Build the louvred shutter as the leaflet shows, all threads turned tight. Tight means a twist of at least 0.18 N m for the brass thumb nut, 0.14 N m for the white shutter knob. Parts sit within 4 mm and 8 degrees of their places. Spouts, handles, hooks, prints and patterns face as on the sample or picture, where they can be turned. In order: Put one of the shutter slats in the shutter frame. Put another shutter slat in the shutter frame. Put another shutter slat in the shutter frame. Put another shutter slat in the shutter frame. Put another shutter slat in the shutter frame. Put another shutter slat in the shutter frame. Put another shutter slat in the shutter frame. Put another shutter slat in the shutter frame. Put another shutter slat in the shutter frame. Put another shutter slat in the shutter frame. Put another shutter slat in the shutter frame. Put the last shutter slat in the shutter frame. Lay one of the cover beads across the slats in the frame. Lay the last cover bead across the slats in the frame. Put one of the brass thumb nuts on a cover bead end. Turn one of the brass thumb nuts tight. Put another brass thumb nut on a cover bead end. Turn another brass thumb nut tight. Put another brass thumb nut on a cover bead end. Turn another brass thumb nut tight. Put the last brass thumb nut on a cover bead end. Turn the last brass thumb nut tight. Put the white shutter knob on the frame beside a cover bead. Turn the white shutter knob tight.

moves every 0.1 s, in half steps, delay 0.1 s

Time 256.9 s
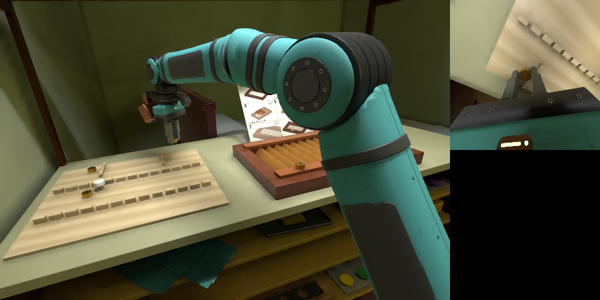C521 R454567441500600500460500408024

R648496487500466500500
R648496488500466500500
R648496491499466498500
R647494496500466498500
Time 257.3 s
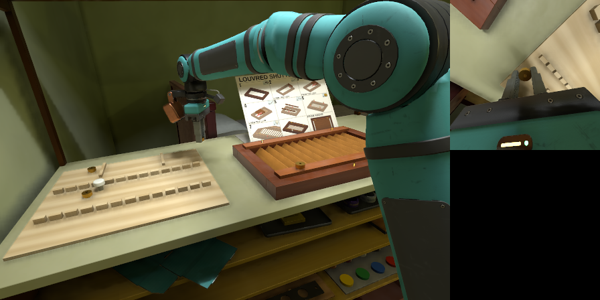C521 R477567439499600500478500402024

R647494503500468498500
R649496510500468500500
R648496515502468500500
R646496523502466500500
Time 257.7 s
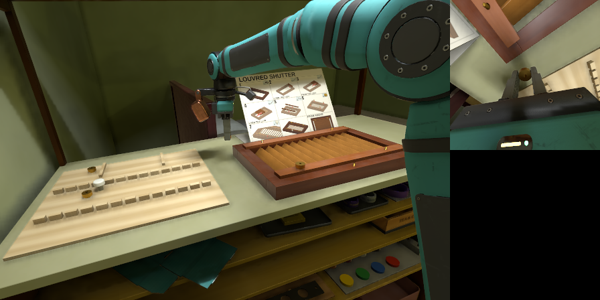C521 R500567440499600500496500400024

R644494530502466498500
R643496537500466498500
R643496540500466498500
R642496543500466500500
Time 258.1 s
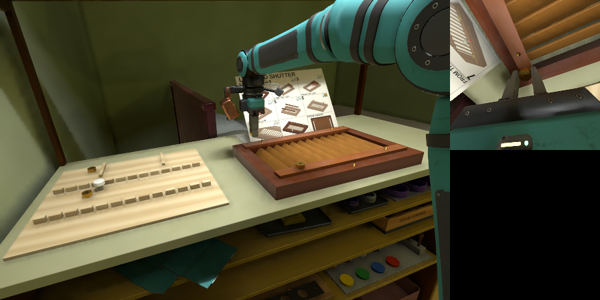C521 R523567445500600500515500401024

R643496544500466500500
R642496543500466498500
R641496544501466498500
R642496543501466498500
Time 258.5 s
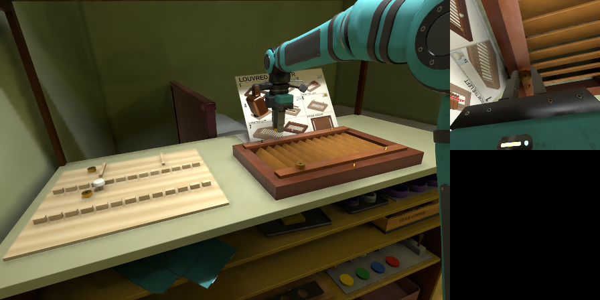C521 R546567452499600500534500406024

R642498544501466498500
R640498544501468498500
R640496543501468498500
R640496544500468500500
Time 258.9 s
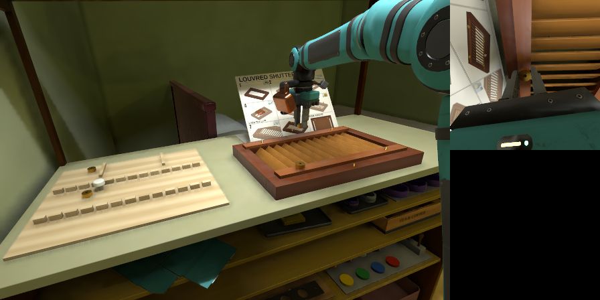C521 R568567459500600500551500414024

R636496542500466500500
R630500540500466500500
R612504534501466498500
R592512527501466498500
